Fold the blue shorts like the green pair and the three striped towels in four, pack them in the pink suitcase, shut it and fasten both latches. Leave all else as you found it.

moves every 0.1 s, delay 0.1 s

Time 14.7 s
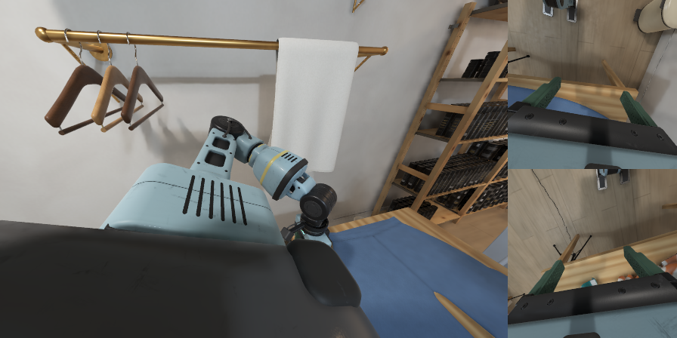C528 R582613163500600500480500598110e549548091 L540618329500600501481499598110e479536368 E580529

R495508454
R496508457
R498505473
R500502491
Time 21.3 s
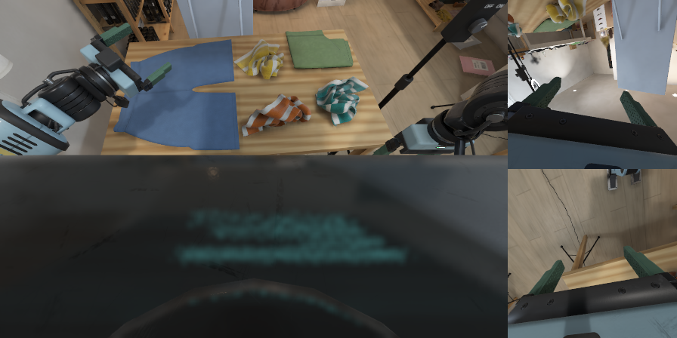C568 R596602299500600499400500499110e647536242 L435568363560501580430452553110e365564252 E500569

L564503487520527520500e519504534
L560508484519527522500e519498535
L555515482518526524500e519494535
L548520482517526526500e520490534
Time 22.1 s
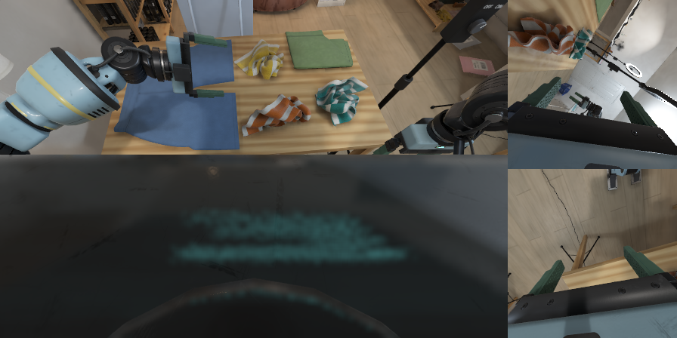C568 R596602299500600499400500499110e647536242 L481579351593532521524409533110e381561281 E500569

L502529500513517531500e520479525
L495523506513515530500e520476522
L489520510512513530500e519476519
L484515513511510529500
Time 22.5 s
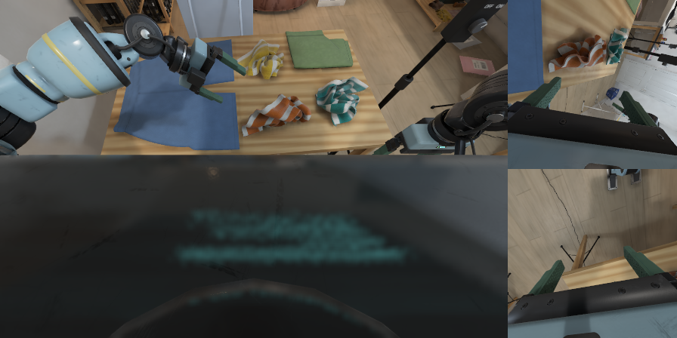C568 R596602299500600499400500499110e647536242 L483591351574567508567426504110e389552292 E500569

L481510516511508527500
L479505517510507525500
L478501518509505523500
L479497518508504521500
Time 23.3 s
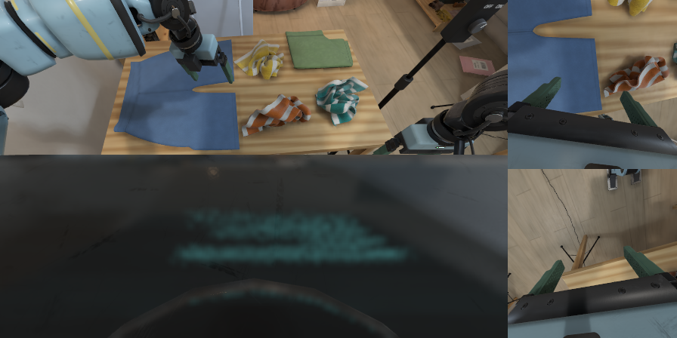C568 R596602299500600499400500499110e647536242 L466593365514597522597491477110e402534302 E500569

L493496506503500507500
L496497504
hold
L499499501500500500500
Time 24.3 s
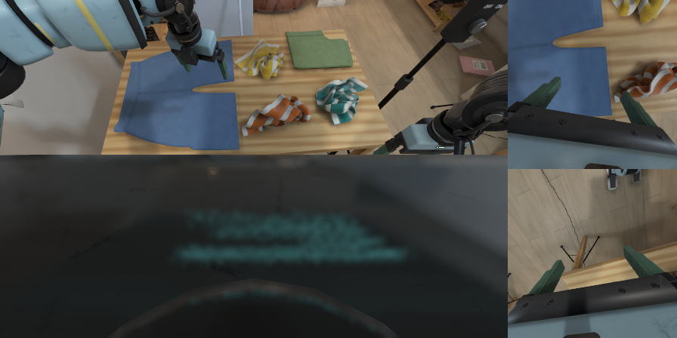C568 R595602299500600500400500500110e647536242 L463591367506597525597500477110e403533302 E500569

R497498515502520500500
R497498515502519500500
R498498515502519500500
R497498514502519500500
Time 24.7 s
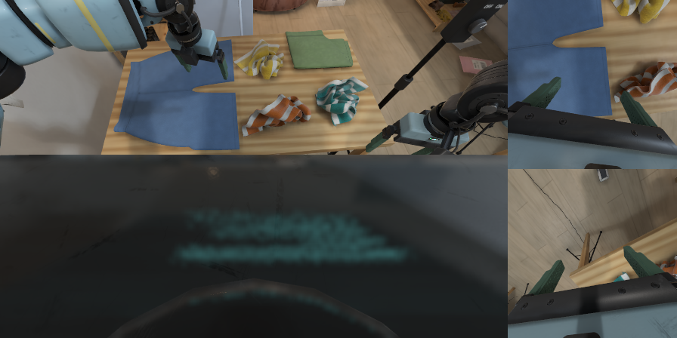C568 R594601305500600502403500525110e646536246 L463591367506597525597500477110e403533302 E500569

R497498514501519500500
R497498514501519501500e497495512
R498498514502518501500
R498498515502518500500
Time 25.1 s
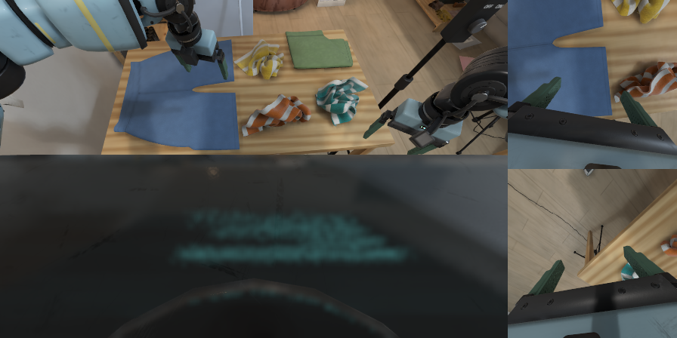C568 R593600311501600504416498554110e644534252 L463591367506597525597500477110e403533302 E500569

R497498514502519500500
R497498514502519501500
R498498514502518501500
R498498514502518501500
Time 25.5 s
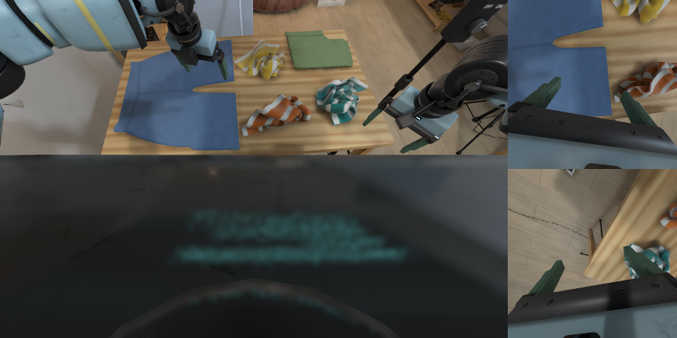C568 R592599317502600507432496573110e643534256 L463591367506597525597500477110e403532302 E500569

R497498514502519501500
R497498515502519501500
R497498515502518502500
R498498515502518502500
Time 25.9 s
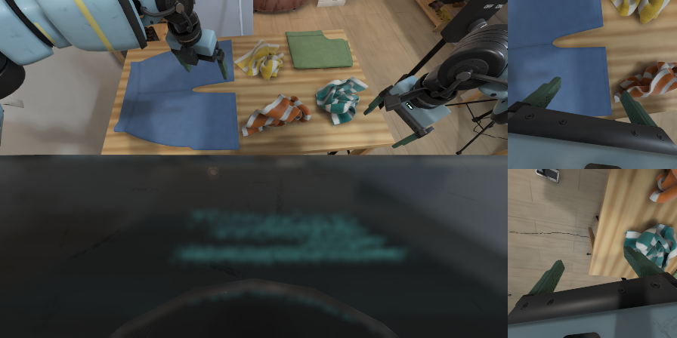C568 R591598324502600509457493590110e641534262 L463591367506597525597500477110e403532302 E500569

R497498514502519501500
R497498514502519501500e494496512
R497498515502518502500
R498498515502518502500
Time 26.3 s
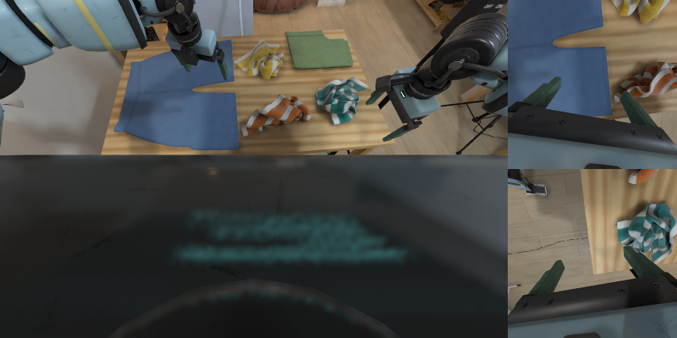C568 R589598329503599511481490598110e639533265 L463591367506597525597500477110e403533302 E500569

R498498514502519502500
R498498514502519502500
R497498514502518502500
R497498514502518502500
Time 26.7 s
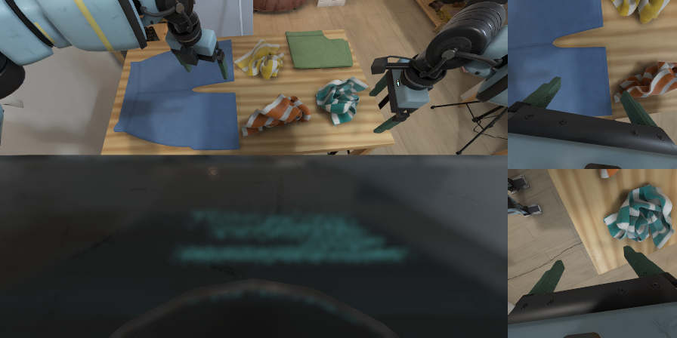C568 R588597336503599513509487599110e637533269 L463591367506597525597500477110e403532302 E500569

R497498515502519502500
R498498515502519502500
R497498514502518503500
R498498514503518503500e495497507
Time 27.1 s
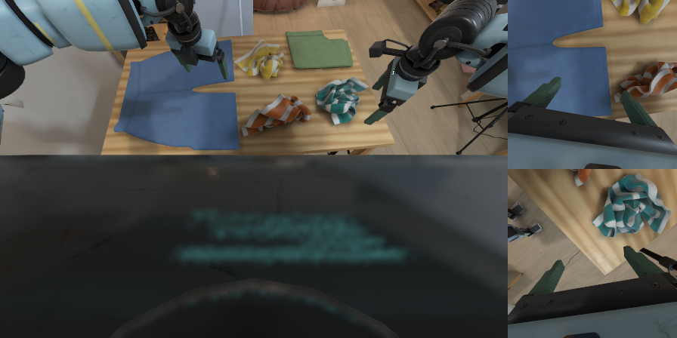C568 R587596342504599515536485592110e634533274 L463591367506597525597500477110e403532302 E500569

R498498514503518502500
R497497514502518502500
R497498515502518503500
R497498515503518503500
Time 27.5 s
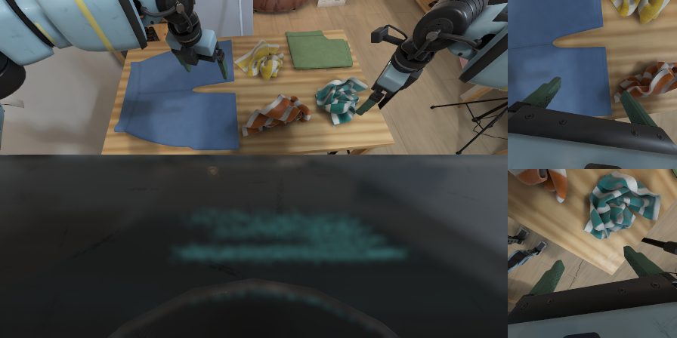C568 R586595348504598517560484578110e631533278 L463592367506597525597500477110e403533302 E500569

R498498514503519503500
R498498514502518503500
R497498515502518503500
R497498515503518503500
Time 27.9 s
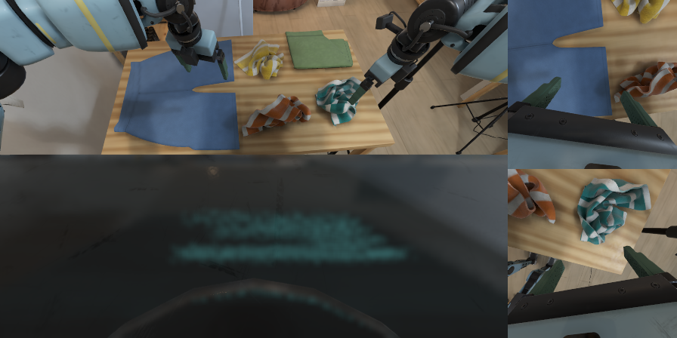C568 R585594354505598519580485558110e628533281 L463592367506597525597500477110e403533302 E500569

R497498514503518504500
R497498514502518504500
R498498514502518504500e492497509
R498498514503518503500
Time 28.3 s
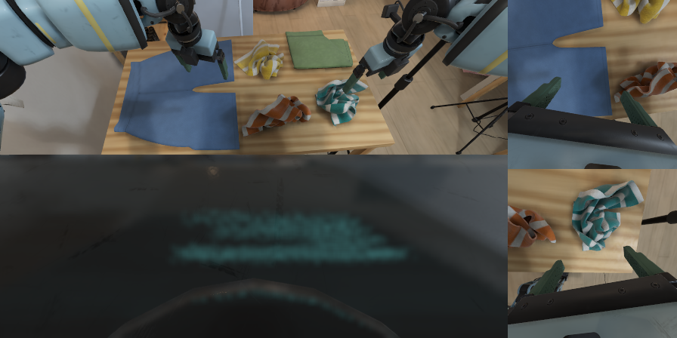C568 R583593361505598521595489530110e624533286 L463592367506597525597500477110e403533302 E500569

R497497515503519503500
R497497515503519504500
R497498514503518504500
R498498514503518504500
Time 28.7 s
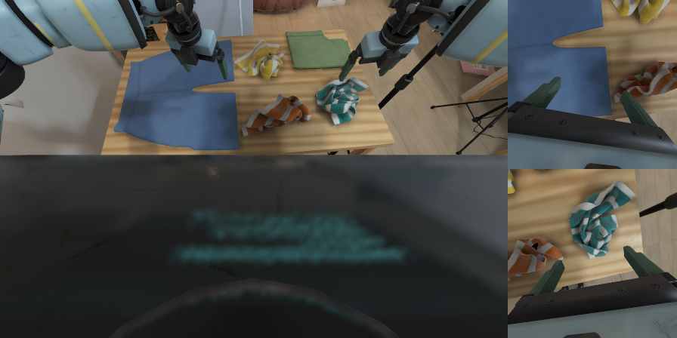C568 R582592366505597523600493506110e621533288 L463591367506597525597500477110e403532302 E500569

R497497515502518504500
R498498514502516504500
R498499508502510503500
hold
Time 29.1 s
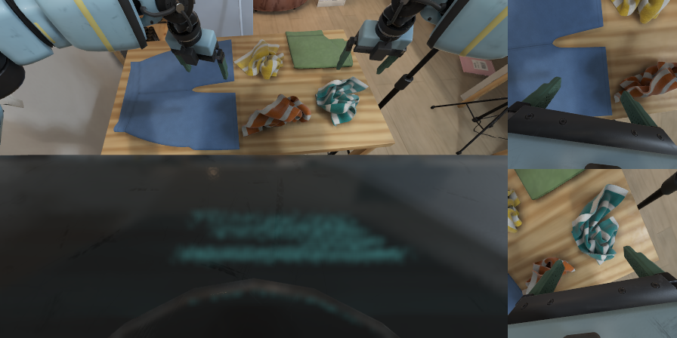C568 R581591372506597525598499480110e617533292 L463591367506597525597500477110e403532302 E500569

R500500500
hold
R500501499499500500500
R500501494493500501500
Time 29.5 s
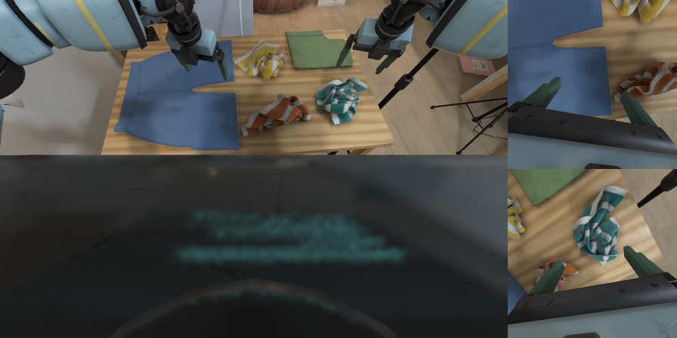C568 R581591373506597525597501477110e617533292 L463591367506597525597500477110e403532302 E500569

R500501488487500503500
R499500485484500504500
R499500484483500504500
R499500484483500504500
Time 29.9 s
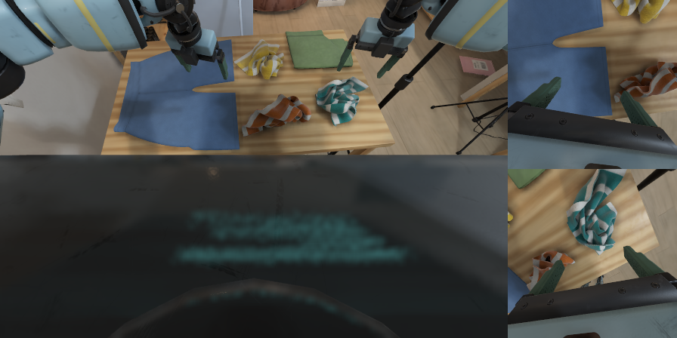C568 R581591367501600504597500477110e614534295 L463591367506597525597500477110e403533302 E500569

R499500484484500504500
R499500484484500504500
R499499484483500504500
R499499484483500504500
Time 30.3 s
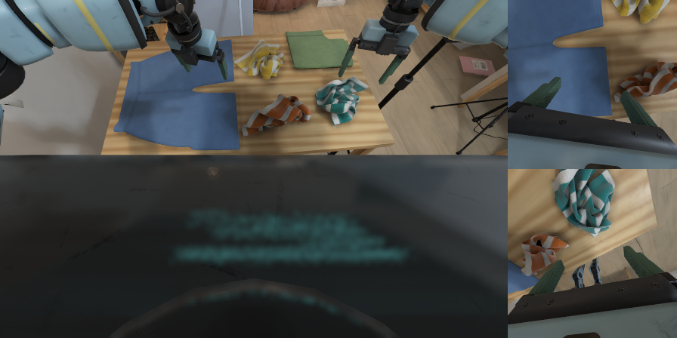C568 R580591361495598483597501476110e610534297 L463591367506597525597500477110e403533302 E500569

R499499484484500504500
R499499485484500504500
R499498486485500503500
R499499491490500502500
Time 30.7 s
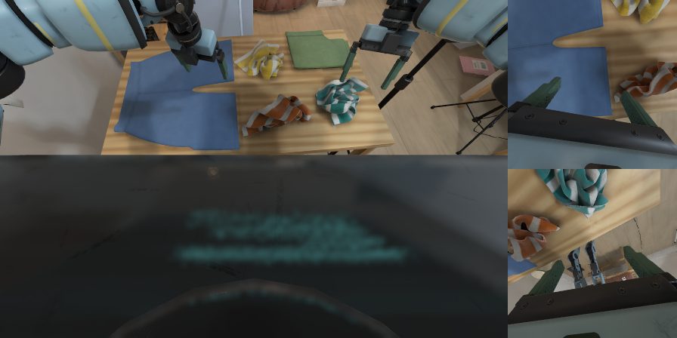C568 R580591354489591460597501476110e605536301 L463591367506597525597500477110e403532302 E500569

hold
hold
hold
R498501507507500498500
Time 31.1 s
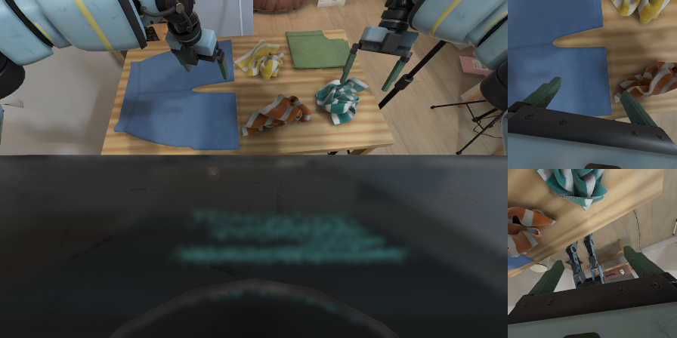C568 R580590353488588454597501476110e602537302 L463591367506597525597500477110e403532302 E500569

R495502515515499496500
R494501518518499496500
R495501517517500496500
R495501518517500496500e510492494
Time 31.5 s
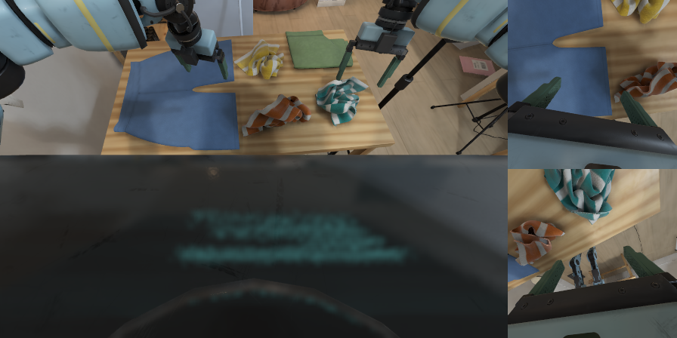C568 R578591359493596473597500477110e605536300 L463591367506597525597500477110e403532302 E500569

R494501518518499496500
R494500518518499496500
R495500517517499496500
R495500517517499496500
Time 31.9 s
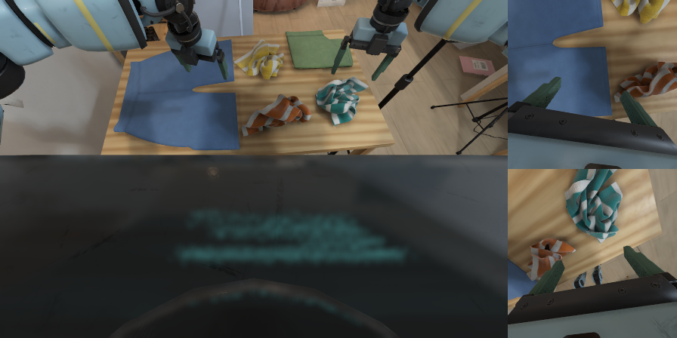C568 R575591366500600499598500478110e610533298 L463591367506597525597500477110e403533302 E500569

R494500518517499496500
R494499518518499497500
R494498518518500497500
R494498517518500497500
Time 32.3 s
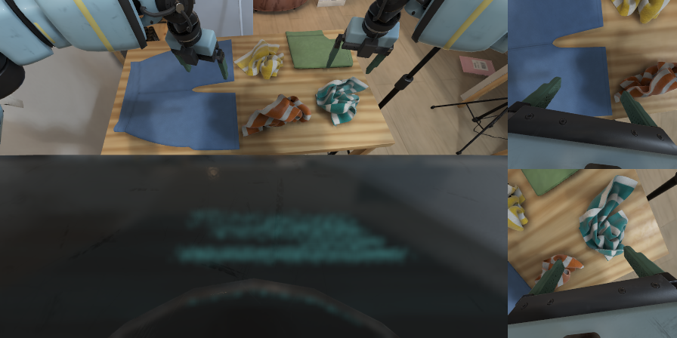C568 R573591375506596527598500479110e613533295 L463591367506597525597500477110e403532302 E500569

R494499516516499497500
R496499510510499498500
hold
hold
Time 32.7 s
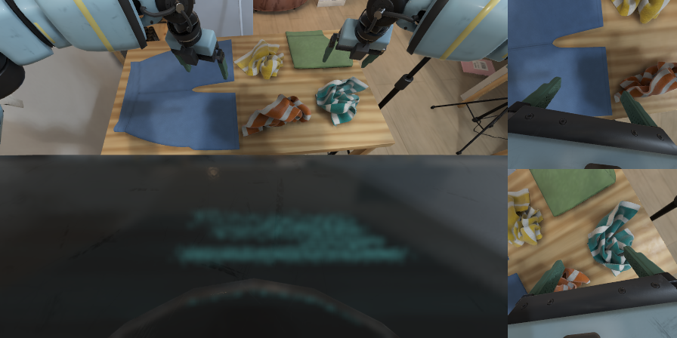C568 R571590379508590542598501480110e614533295 L463591367506597525597500477110e403532302 E500569

hold
E500492
E500468
E500436
E500410
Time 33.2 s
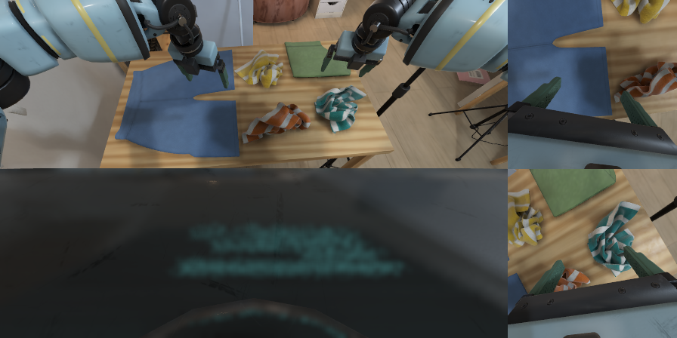C564 R571591378508591542598501480110e614534293 L463592366506597525597500477110e403533300 E500565

E500402
E500418
hold
hold
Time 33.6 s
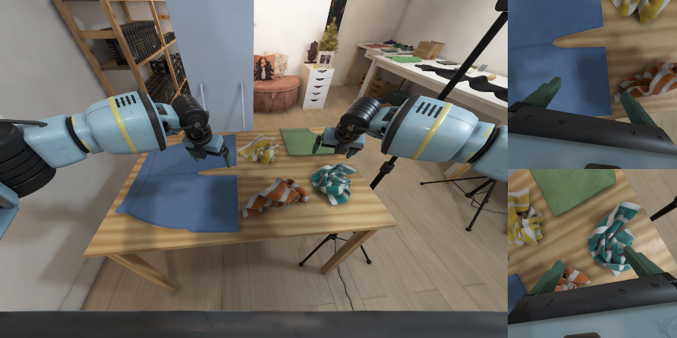C541 R571599371508591542598501480110e614542286 L463600359506597525597500477110e403541293 E500542

hold
hold
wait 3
B501501501
B506504505
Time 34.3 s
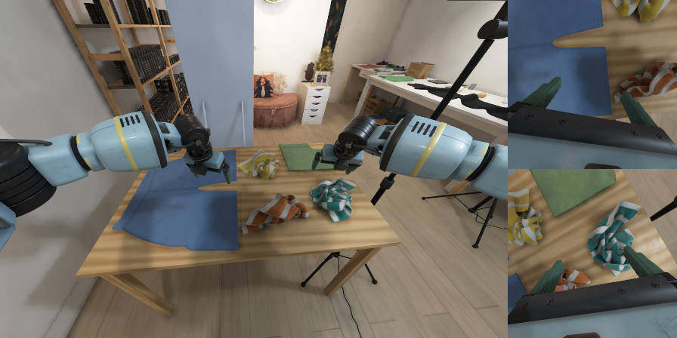C540 R571600370508591542598501480110e614543286 L463601358506597525597500477110e403542293 E500540

B515511513
R499501502 B525518522
B534525529
B540530535
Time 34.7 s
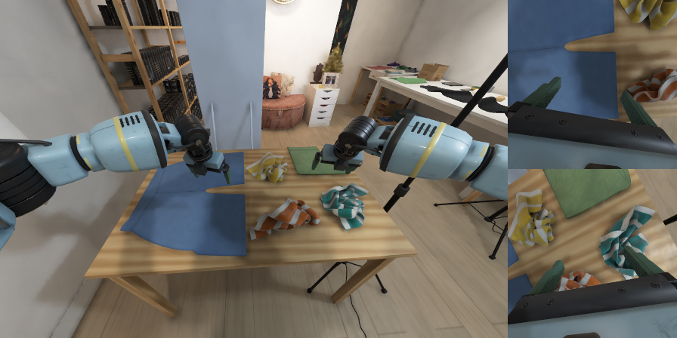C540 R571600371508590542598501480110e613543287 L463601358506597525597500477110e403542293 E500540

B545533539
B547535541
B548537542
B548536542
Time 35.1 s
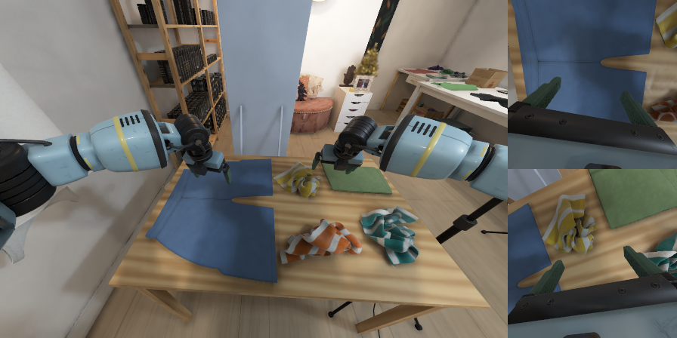C540 R571600371508591542598501480110e617543282 L463601358506597525597500477110e406542292 E500540

B545534540
B540530535
B533525529
B525518522
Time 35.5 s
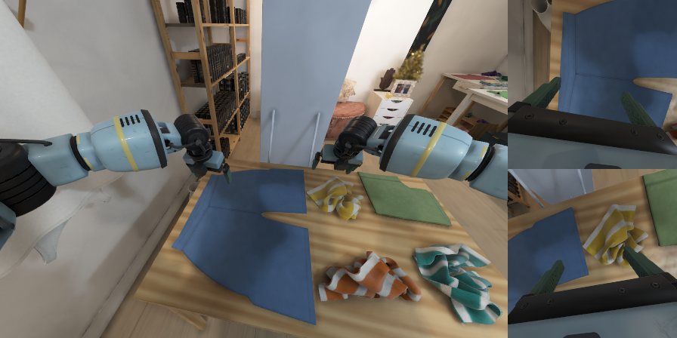C540 R571600370508591541598500480110e614543285 L463601358507597525597499477110e404542292 E500540

B516512515
B507505506
hold
hold
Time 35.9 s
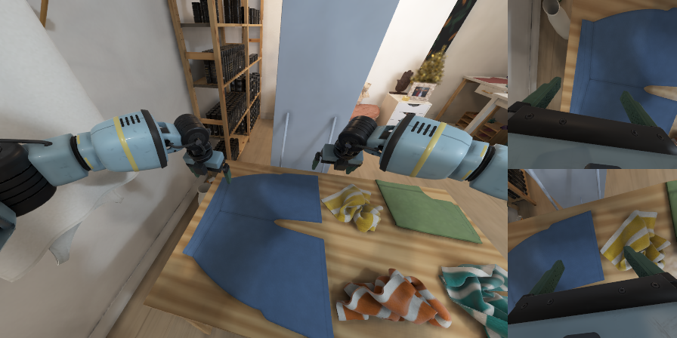C540 R571600370508591541598500480110e614543286 L463601358507597525597499477110e404542293 E500540

hold
hold
hold
hold
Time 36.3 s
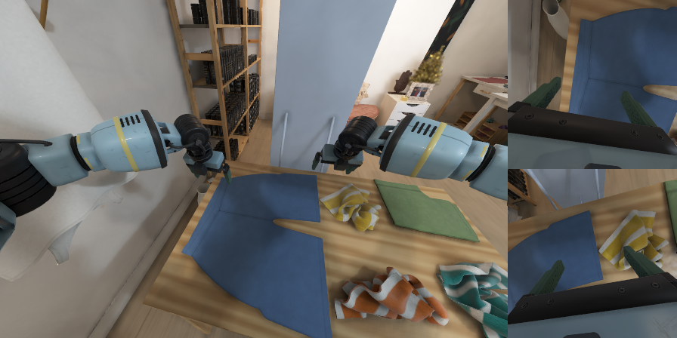C540 R571600370508591542598500480110e614543286 L463601358506597525597500477110e403542293 E500540

hold
hold
R500499500 L500499500
Re502502500 Le499502501
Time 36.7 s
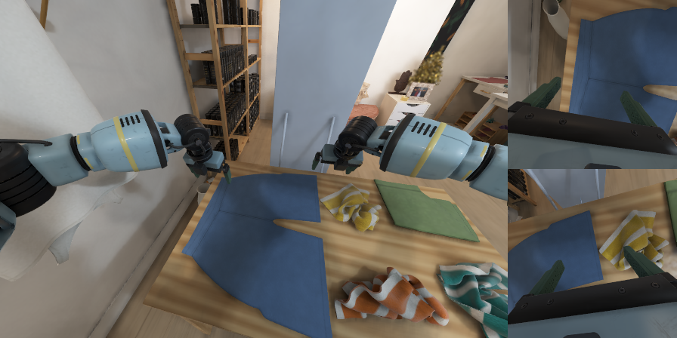C540 R571600370508591542598500480110e614543286 L463601358506597525597500477110e403542293 E500540

R500498500e503505501 L500499500e498504502
Re503508502 L500499500e497507503
Re504507502 Le496507503
Re504510502 Le496509503
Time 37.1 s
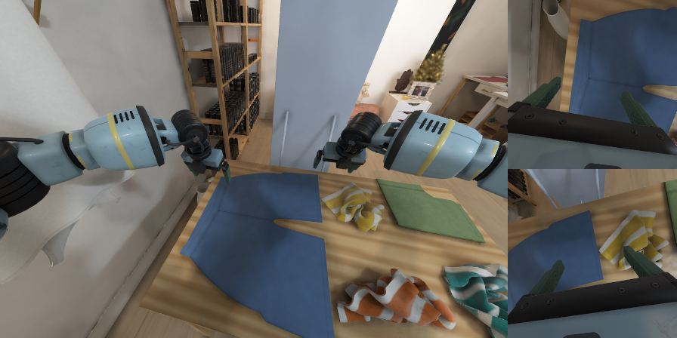C540 R571595367508591542598501480110e615541284 L463595355506597525597500477110e402540291 E500540

Re504512502 Le496511503
R500497501e503512502 Le497511503
Re503513502 Le498512503
Re502512502 Le498511503
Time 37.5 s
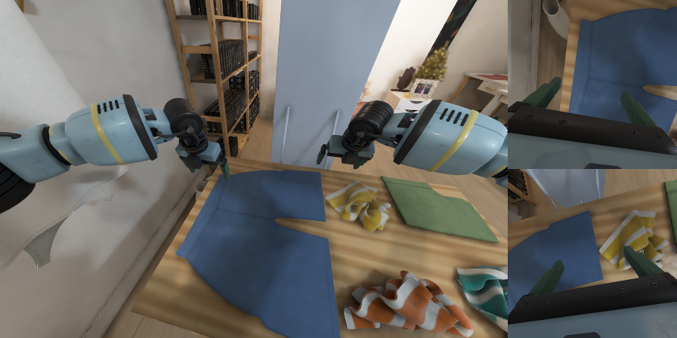C540 R571587364508591542598501480110e616538281 L463588352507597525597499477110e401536289 E500540

Re502512502 L499500500e498511503
Re502513502 L499500500e499512503
Re501513502 Le499512503
R500500500e501513502 Le500512503
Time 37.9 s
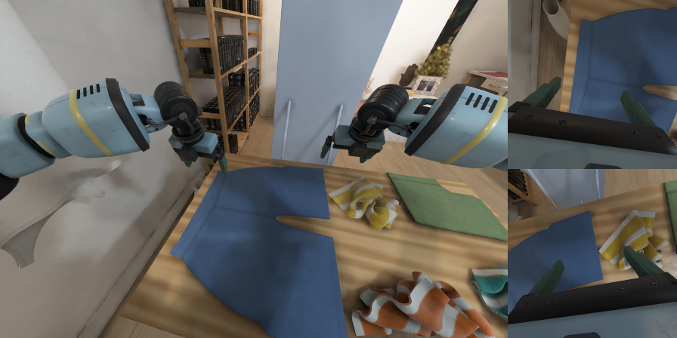C540 R571578360508591542598501480110e617534278 L463579348507597525597499477110e400532286 E500540

Re500515503 L500501500e500513503
Re500512502 Le501511502
Re499510502 Le501509502
R500501501e499511502 Le501511502
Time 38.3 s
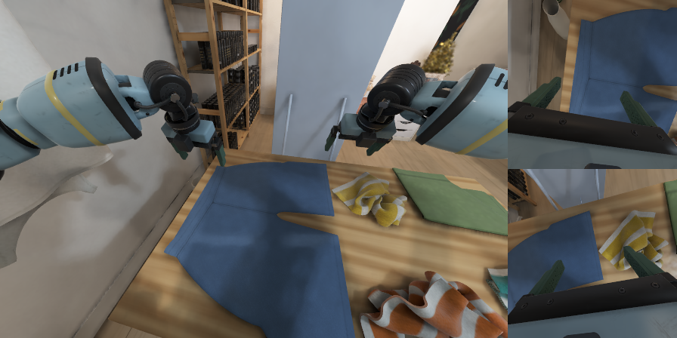C540 R571568357508591542598501480110e617530276 L463569345507597525597499477110e400528284 E500540

Re499513503 Le502512502
Re499511502 L500500501e502510502
Le502507502
R500501500e499506501 Le501506502
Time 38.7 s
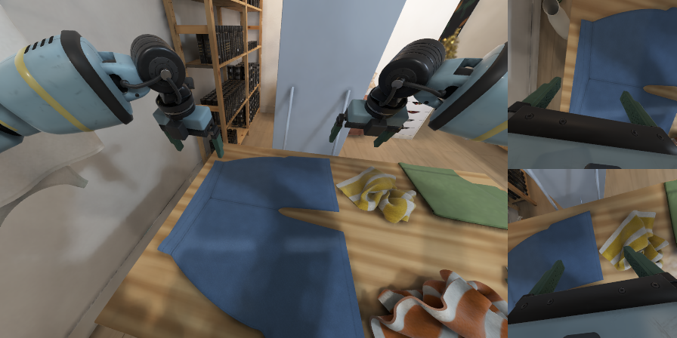C540 R571560355508591541598501480110e617526275 L463561343507597525597499476110e401524283 E500540

Re500506501 L500501500
hold
hold
hold
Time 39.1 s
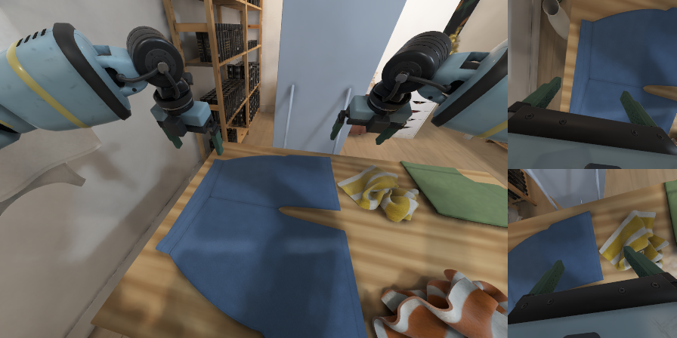C540 R571559355508591542598501480110e617526275 L463559342507597525597499476110e401524283 E500540

hold
R499511512501500499460 L504510511502499500460
R498521523503500499460 L507519522505499499460
R498527529503500499460 L509523528506500499462
R498526528503500499469 L508522528506500499500
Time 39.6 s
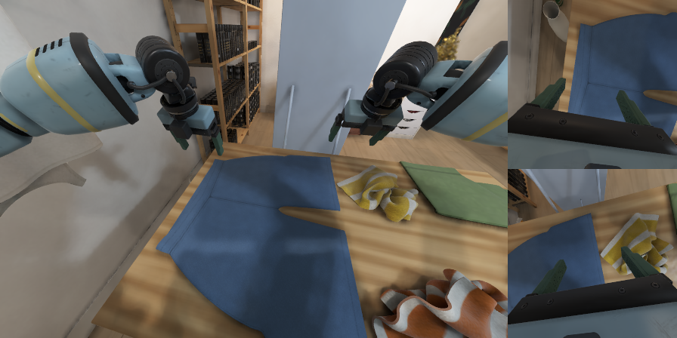C540 R571563360508590543598500480095e615528277 L465563347507596528597500477087e403526284 E500540

R498525527504500499500 L509522527506500499500
R498525527504500500500 L508521526506500498500
R497526528504500500500 L509522526506499498500
R498525529504500499500 L508521527506499498500
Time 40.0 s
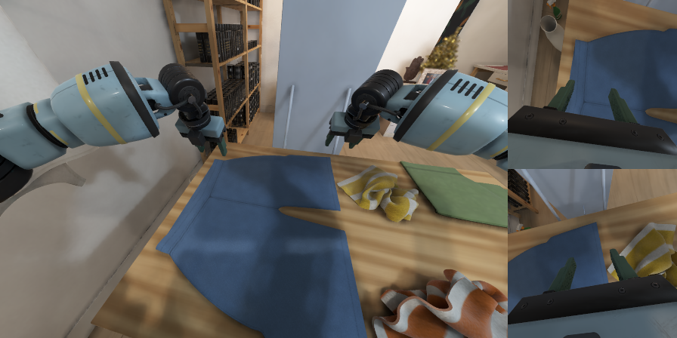C540 R570574371509588547598500480064e609534282 L468572359508593536597500477064e408531287 E500540

R498524528503500499500 L509521527506500499500
R498525528503500499500 L508521527506500499500
R497525527504500499500 L509521526506500499500
R497525528504500499500 L509522526506499498500
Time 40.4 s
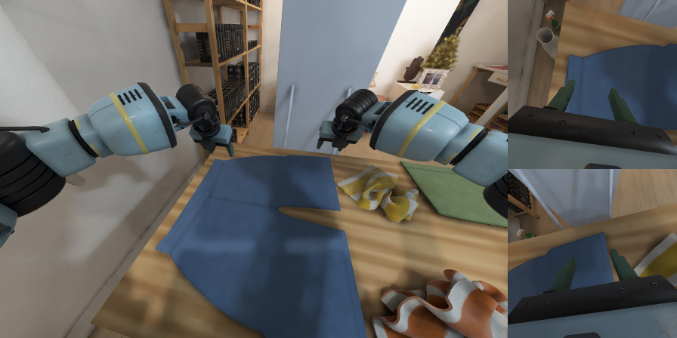C540 R569586385511585552598500480064e598541288 L472583372510589545598500478064e416539291 E500540

R498524528504500499500 L509521526506499498500
R498523526 L508521527506500499500
R499514516502500500500 L509520527506500499500
R499505506 L508519524506500499500
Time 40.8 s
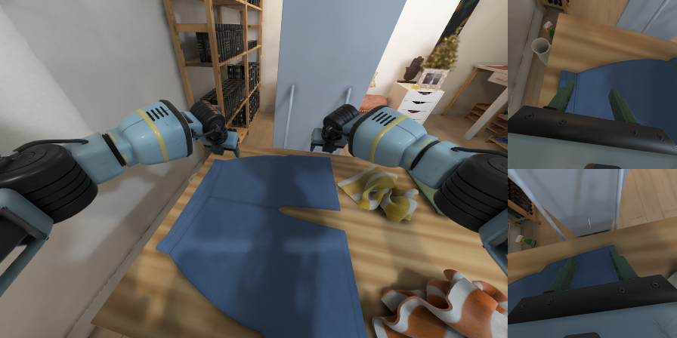C540 R568595395511583555598500480064e587546292 L475591382511585551598500479064e423543292 E500540

L505512515504500499500
hold
hold
hold
